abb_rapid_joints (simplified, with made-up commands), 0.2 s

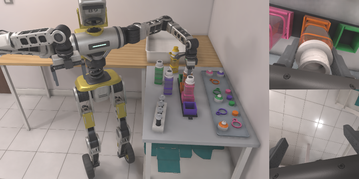R joints 133 52 -104 114 -58 98 -118, 348 -204 365, 0 0 -100, 0 100 0, 110. L joints 92 113 -101 113 -94 83 -118, 237 521 134, 0 0 -100, -88 48 0, 56. Torso joints 475. Base. Camera 1232 -284 903, -75 32 -58, 41 91 -2
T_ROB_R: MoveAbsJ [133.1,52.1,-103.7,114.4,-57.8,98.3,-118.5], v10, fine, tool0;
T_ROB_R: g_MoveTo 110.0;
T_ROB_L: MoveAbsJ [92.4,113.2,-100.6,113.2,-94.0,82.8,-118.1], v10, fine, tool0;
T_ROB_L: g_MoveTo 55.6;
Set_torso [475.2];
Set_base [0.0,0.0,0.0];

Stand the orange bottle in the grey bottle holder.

T_ROB_L: MoveAbsJ [91.8,113.0,-101.6,113.0,-94.4,81.1,-117.9], v40, fine, tool0;
T_ROB_L: g_MoveTo 47.6;
